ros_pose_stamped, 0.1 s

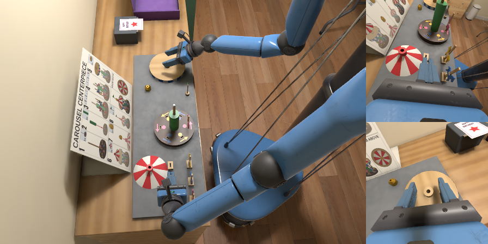R 492 -362 82, 80 -18 -58, -22 -98 0, 56. L 508 200 101, -1 -83 -56, -100 1 0, 3. Base. Camera 515 499 1090, -6 -46 -88, -100 8 3
right_pose: {position: {x: 0.4922, y: -0.3617, z: 0.0819}, orientation: {x: 0.882, y: -0.097, z: 0.458, w: 0.050}}
right_gripper: {position: 0.0558}
left_pose: {position: {x: 0.5084, y: 0.1996, z: 0.1008}, orientation: {x: 0.622, y: -0.627, z: 0.331, w: 0.333}}
left_gripper: {position: 0.0027}
base: {forward: 0.0000, left: 0.0000, turn_left: 0.000}

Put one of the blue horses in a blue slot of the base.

right_pose: {position: {x: 0.4921, y: -0.3617, z: 0.0819}, orientation: {x: 0.882, y: -0.097, z: 0.458, w: 0.050}}
left_pose: {position: {x: 0.5079, y: 0.1988, z: 0.1105}, orientation: {x: 0.622, y: -0.629, z: 0.330, w: 0.330}}
left_gripper: {position: 0.0000}
base: {forward: -0.0002, left: 0.0002, turn_left: 0.000}
